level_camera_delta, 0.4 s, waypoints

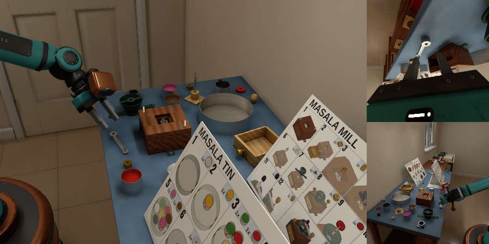R -231 681 952, 58 75 -31, 47 0 88, 45. Camera 747, 0 58 81, 100 -1 0

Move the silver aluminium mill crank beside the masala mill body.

R507544499
